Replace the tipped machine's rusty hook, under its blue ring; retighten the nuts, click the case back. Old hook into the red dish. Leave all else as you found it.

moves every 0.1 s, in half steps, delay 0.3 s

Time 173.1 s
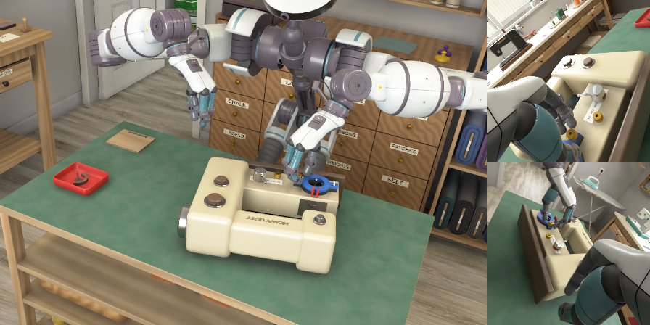C531 R479666584500600500561500421005t522540653i524577655m509554593e398660684 L548682550499600499565502576026t521465653i534419654m510419655e678639598

L497498499498390496500e393460444
L498500501498388496500e382452448
L496500500498386496500e378432458
L496502500500386496500e378402476
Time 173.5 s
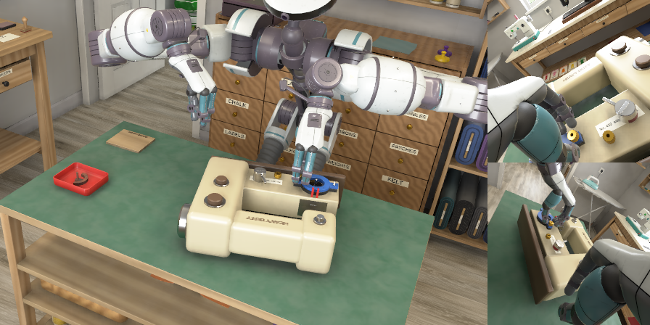C531 R479666584500600500561500421005t522540653i524577655m509554593e398660684 L548683550499600499502501600026t521465653i534419654m510419655e667641590

L497498499500384496500e381392491
L500498500500384496500e387394503
L502498499500386496500e396412508
L502498499502392495500e411428511
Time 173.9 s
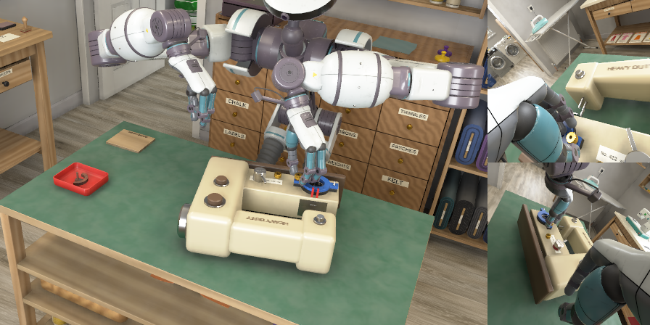C531 R479666584500600500561500421005t522540653i524577655m509554593e398660684 L548683550500600499432501573026t521465653i534419654m510419654e645628582

L502500499503414496500m499501500e435452508
L501500497501440497500e450450516
L501500497500466500500e463450521
L500500500500484500500e476460519
